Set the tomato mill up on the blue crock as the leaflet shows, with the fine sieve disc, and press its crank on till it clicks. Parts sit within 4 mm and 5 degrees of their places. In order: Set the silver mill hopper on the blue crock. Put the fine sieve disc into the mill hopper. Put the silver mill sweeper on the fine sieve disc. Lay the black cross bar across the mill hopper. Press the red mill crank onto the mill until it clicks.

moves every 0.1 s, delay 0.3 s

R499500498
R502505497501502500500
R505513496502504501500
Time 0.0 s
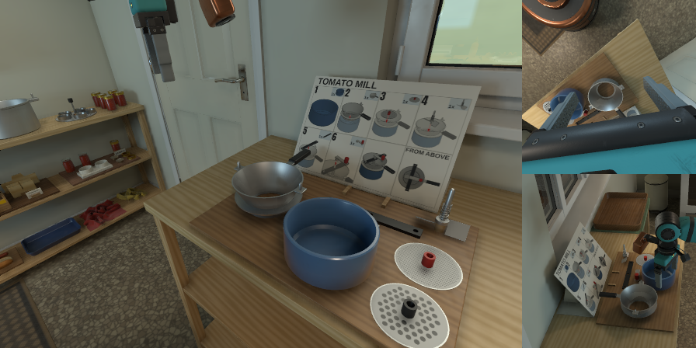C529 R451520383500600500456500590110

R512527493504511501500
R519542489507519502460
R526554486511528502460
R529559485514535502460
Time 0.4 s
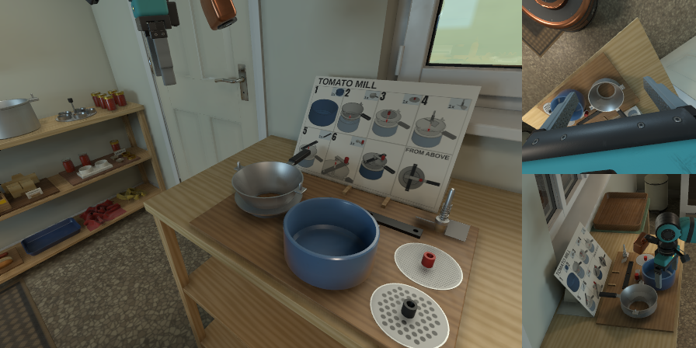C529 R452522383499600501458499591110

R530560486516539501466
R531560486516541500500
R532560486516542497500
R533560485516542495500
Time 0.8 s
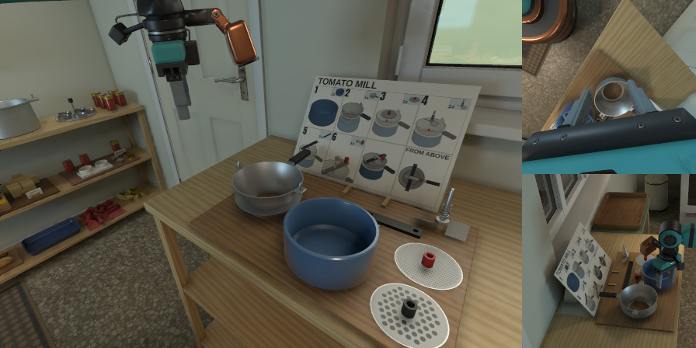C529 R460539379499599513489487598049

R533560484515540493500
R533560483513536493500
R530553484510528494500
R523542488506520495500
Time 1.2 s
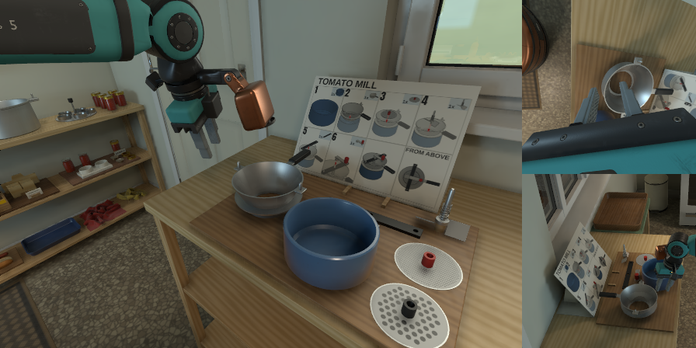C529 R471559375511595529534469589036

R515527492503511496500
R507514495
R502505497501502499500
hold
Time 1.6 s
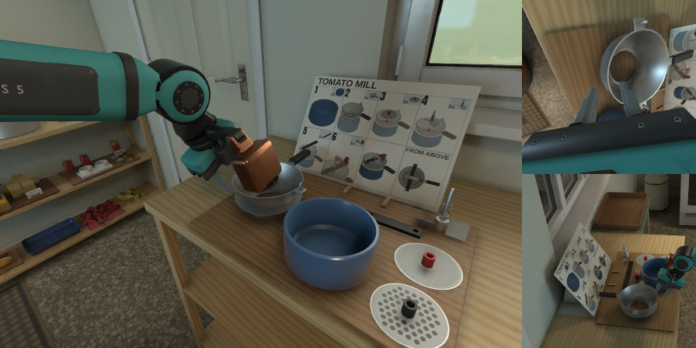C529 R481576371527590533557457570036

hold
hold
hold
hold
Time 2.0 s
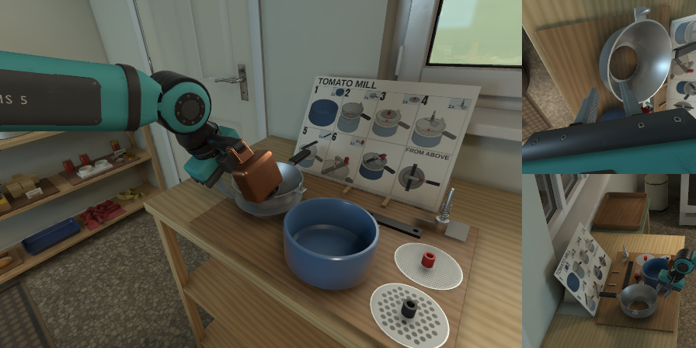C529 R481578370528590534558456568036

hold
R499500498
hold
hold
R500501498
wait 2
R502507501
R504514504
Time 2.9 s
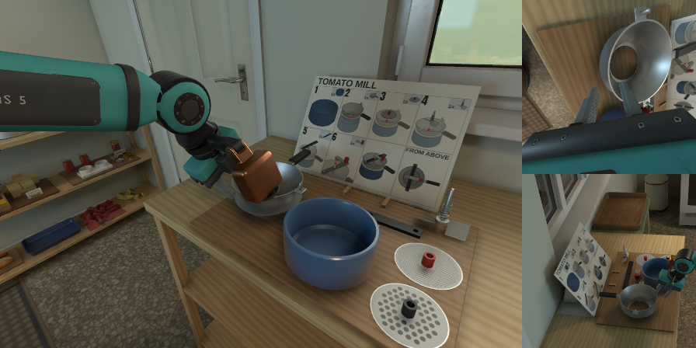C529 R481578370528590533558456568036

R509527509
R511536513
R511535512
R508527509
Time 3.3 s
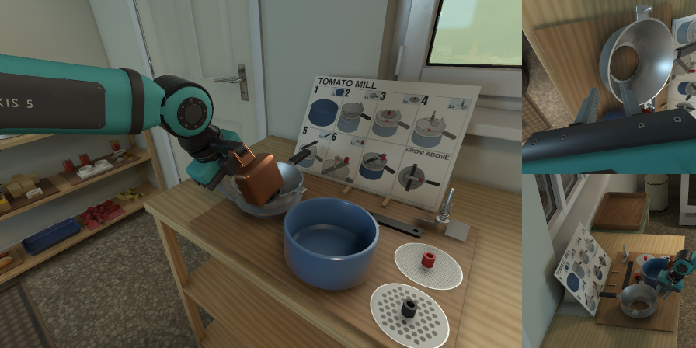C529 R482580371528590533558456568036

R505514504500500499500
hold
hold
R500501499500500500464
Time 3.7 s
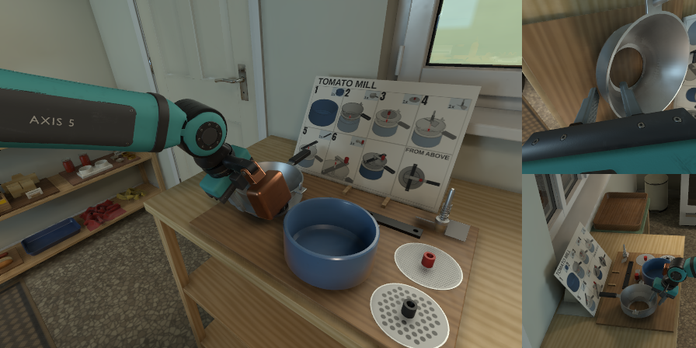C529 R486591375528590533558456568036

hold
hold
hold
R499500498
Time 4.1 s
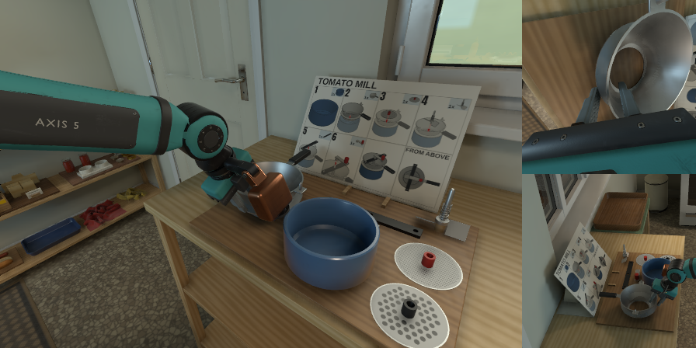C529 R486592376529590533558456569021

hold
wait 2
R501491498500498500500
R503481496500496500500
R512466490501489500500
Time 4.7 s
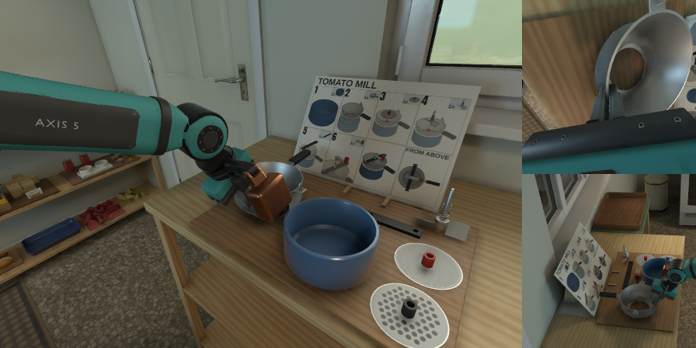C529 R486592376529590533558456569004

R521456482501481499500
R530451473502472499500
R537452468502467499500
R541458464502462499500
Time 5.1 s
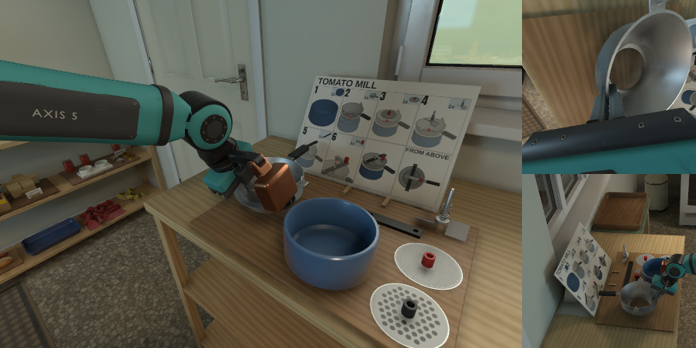C529 R489583373524591535551457575004

R544464461501459499500
R546472459501457499500
R548477457502456499500
R549484455502456499500
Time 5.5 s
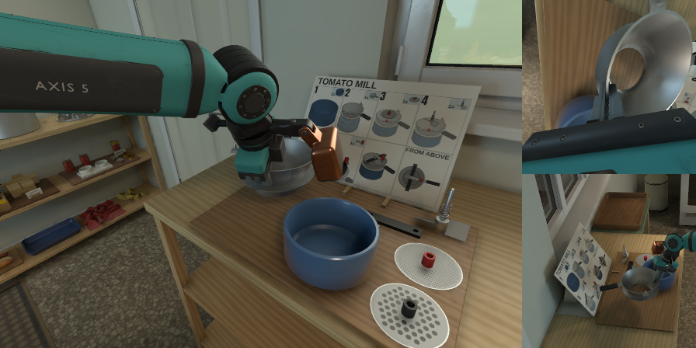C529 R501569363507590542515457589004

R551489453502456500500
R552494452501458500500
R552498452501461500500
R548502455501467500500
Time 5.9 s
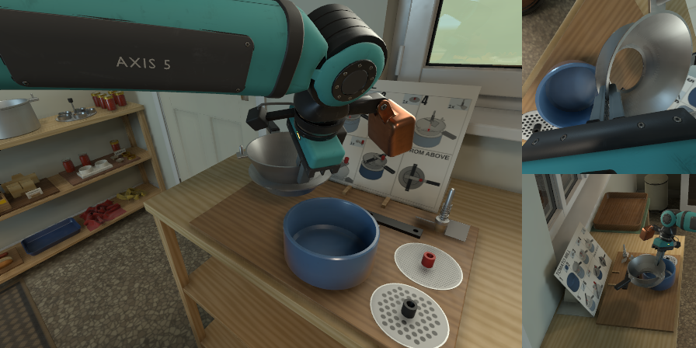C529 R517562349486590541469456585004

R542506461501474500500
R530512472500482501500
R518517483500488501500
R508515492
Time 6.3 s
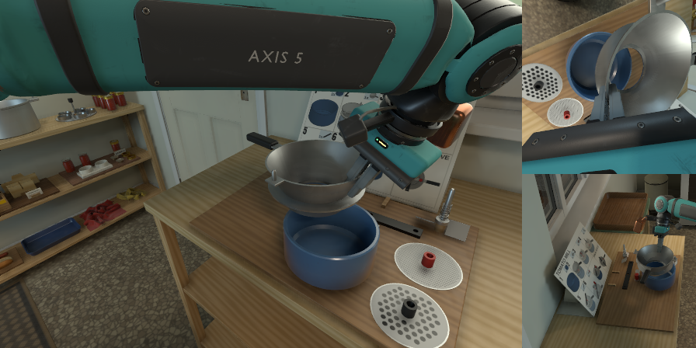C529 R532562336472590533440456567004

hold
hold
hold
R499500499
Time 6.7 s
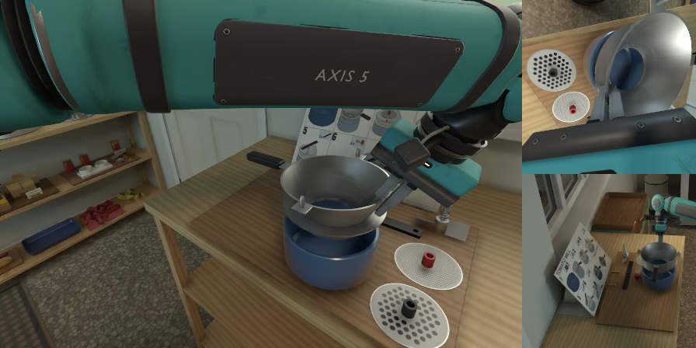C529 R539566331467590528431457558004

hold
R499500499502500502500
R499501499
R499508499
R498517500502499502500
R498524500
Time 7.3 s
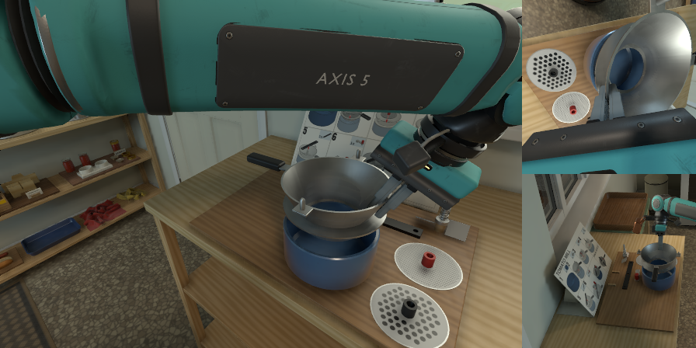C529 R539567331467590529431456558004

R499527500
R500523499
R499516499
R499509499
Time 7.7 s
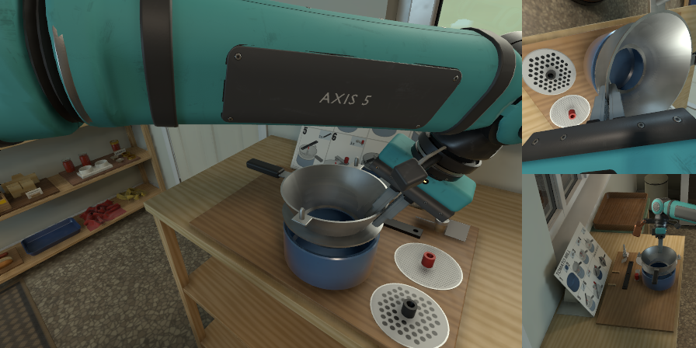C529 R538574331466589529431455557004

hold
hold
R499501499500500500522
hold
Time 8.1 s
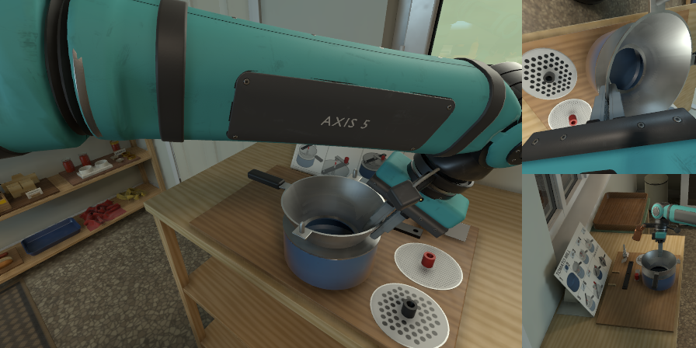C529 R538578331466589529431455557004

hold
hold
hold
hold
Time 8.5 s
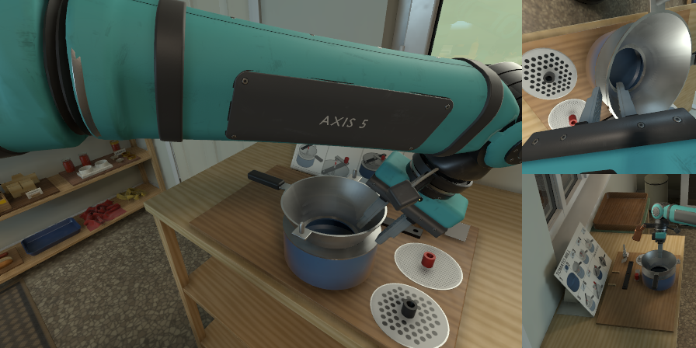C529 R538578331466589529431455557026

R503492495
R507481492500501500500
R515464486499507499500
R522450482498514497524
R529444481495525495500
R533446485493534494500
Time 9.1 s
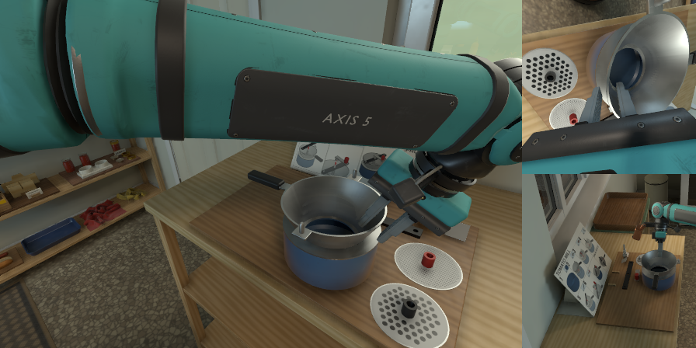C529 R539576331466589529431455557026

R535460498491540494500
R537476511490542495500
R536499520488544496500
R533518523488545498500
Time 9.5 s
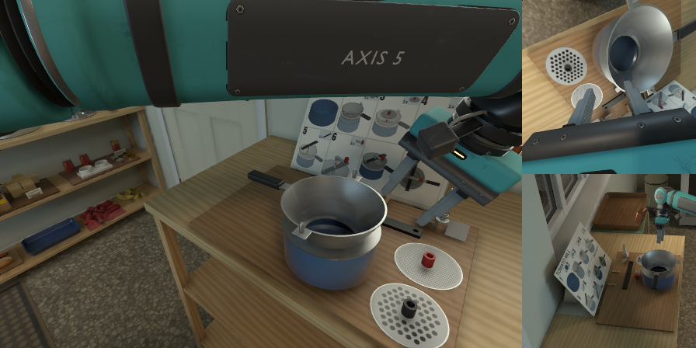C529 R548559326477592532445461573050

R526535518488545499500
R520545511488546500500
R515551504487546502500
R512555500488546503500
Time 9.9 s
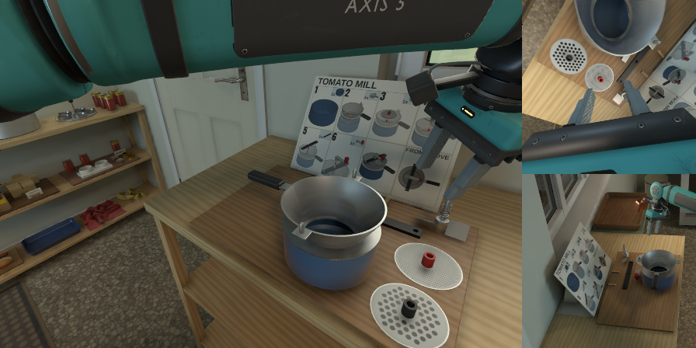C529 R561556331497597525492475596050

R511560499488545505500
R510562499490543506500
R509555500492534505500
R507543500495524504500
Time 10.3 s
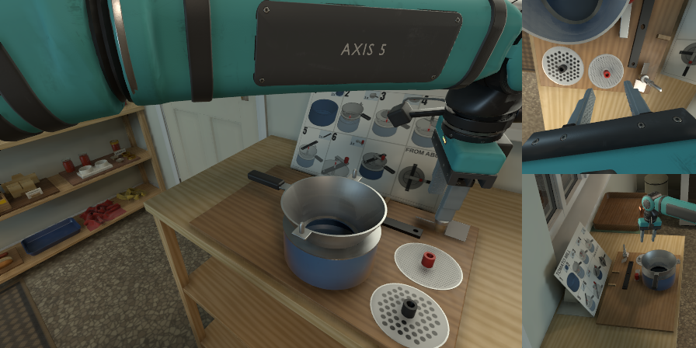C529 R565570334504599512536487592050

R503525499497513502500
R501512499
hold
hold
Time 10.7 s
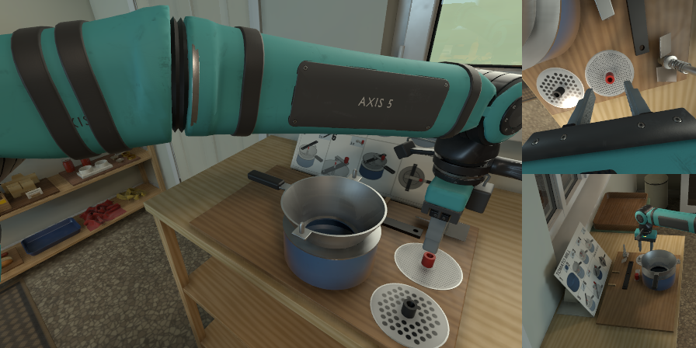C529 R569590334501600501573499568050

hold
R500511499
R500521500
R500529500501499501500
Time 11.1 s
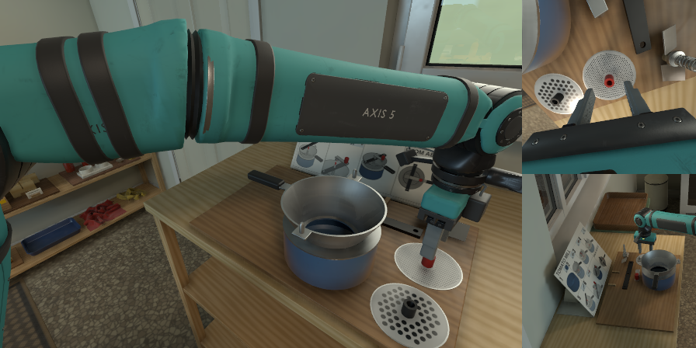C529 R569592334500600499575500566050

R499528500
R499519499
R499510499
hold
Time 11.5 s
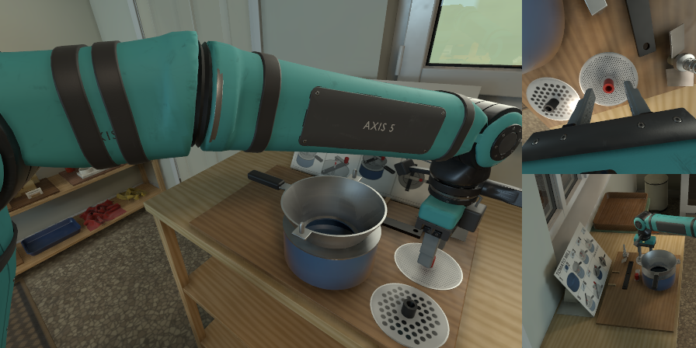C529 R569598334500600500575500566050

R500501499500500500460
R500501498500500500460
R500501498500500500460
R499500498500500500478
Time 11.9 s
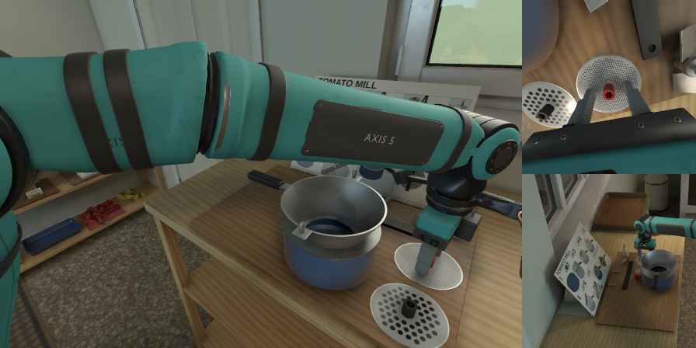C529 R569602335500600500574500567050

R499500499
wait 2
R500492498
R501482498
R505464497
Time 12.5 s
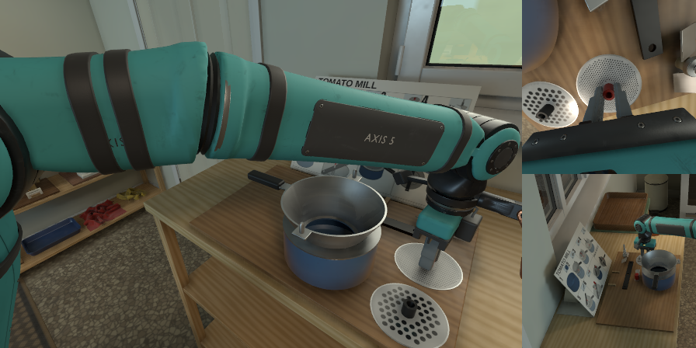C529 R569602334500600500574500567018

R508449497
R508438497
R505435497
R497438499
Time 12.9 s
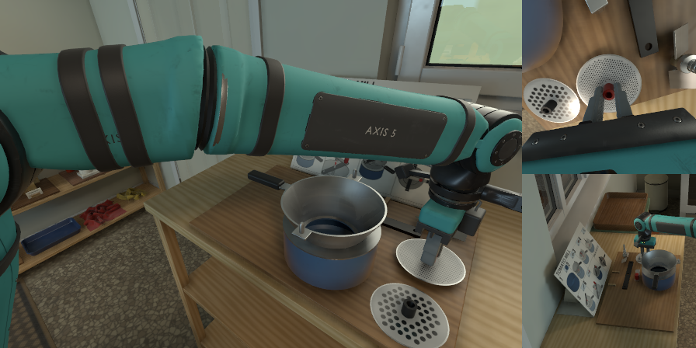C529 R570595334500600500574500567019

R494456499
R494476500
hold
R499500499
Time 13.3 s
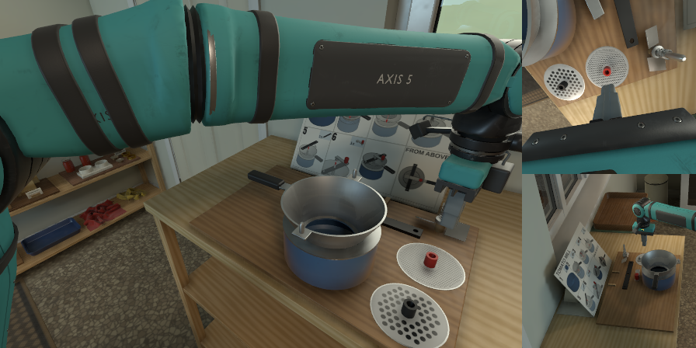C529 R571574334500600500574500567000

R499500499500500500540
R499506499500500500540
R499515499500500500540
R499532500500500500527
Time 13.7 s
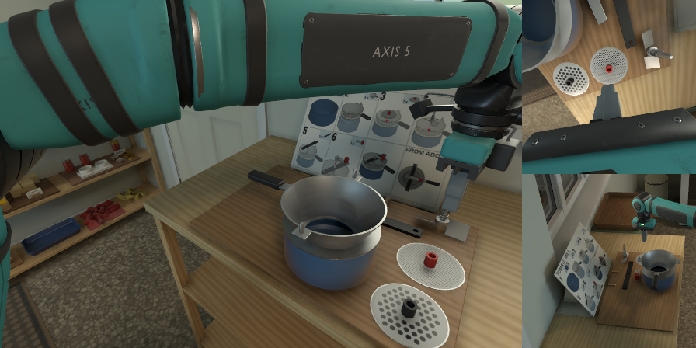C529 R570570334500600500574500567000

R499549500
R499562500
R499567499
R499560499500501499500
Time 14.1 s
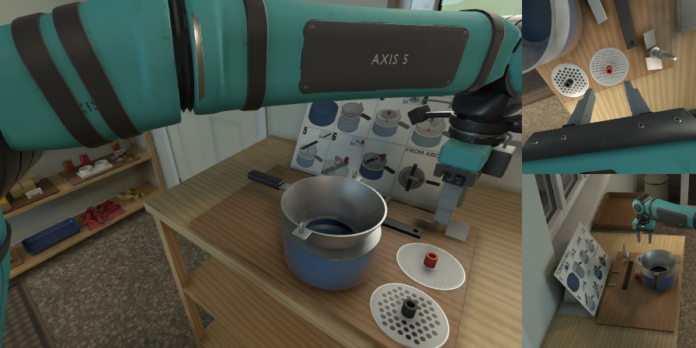C529 R570574334500600500574500567050

R499545498
R499528498
hold
R500505499
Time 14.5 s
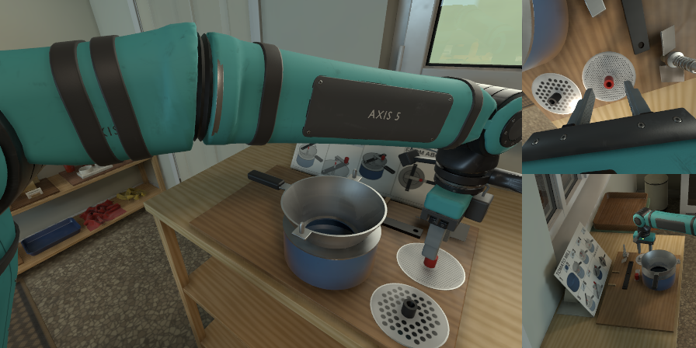C529 R570595335499600500575501567050

R500501499500500500460
R500500499500500500460
R500500499500500500460
hold
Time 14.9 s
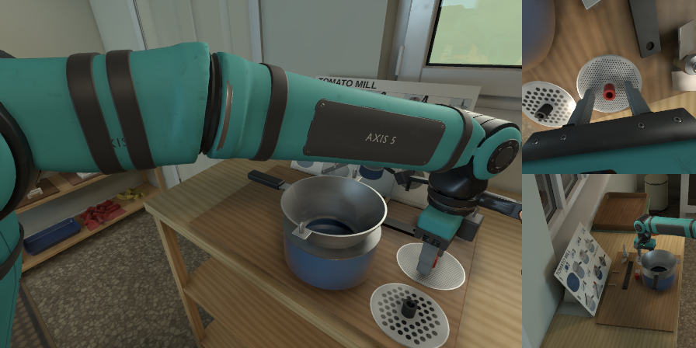C529 R570602334500600500575500566050

R499501499501500500460
R499501499501500500473
hold
hold
R500492499
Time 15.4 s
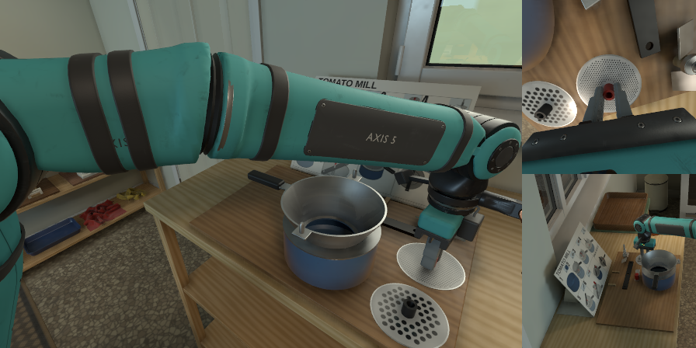C529 R570602334500600500575500566018

R499481499
R498462499
R495447499
R494436500
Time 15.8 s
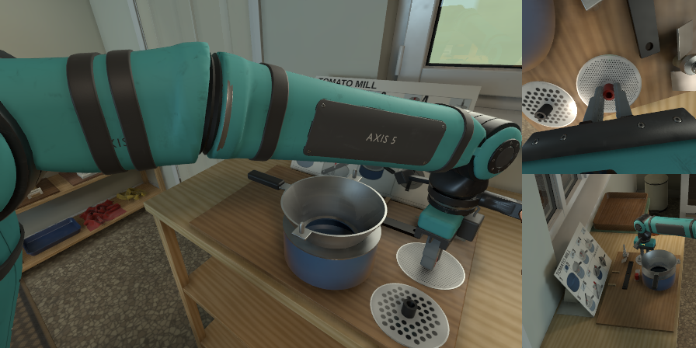C529 R570601335500600500575500566017

R492432500
R489432501
R484433502
R475438504
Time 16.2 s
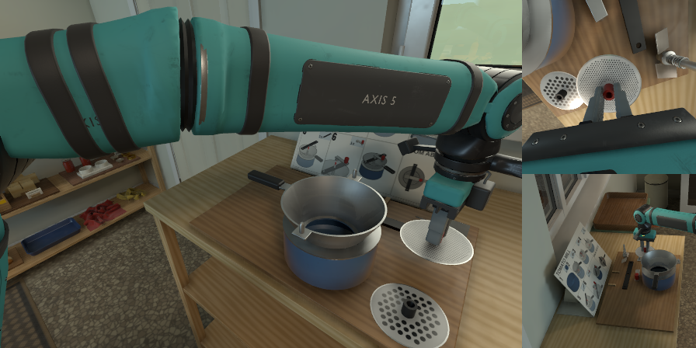C529 R569584335501600500575499566017

R466445506
R456459508
R448473509
R441491510
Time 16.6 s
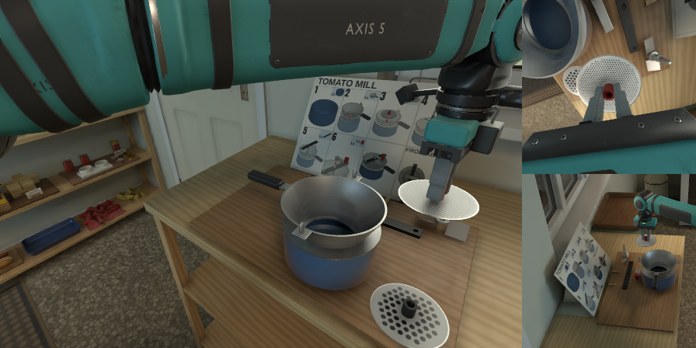C529 R563562336501600500575500566017

R437506511
R437519511
R442526511
R454527508
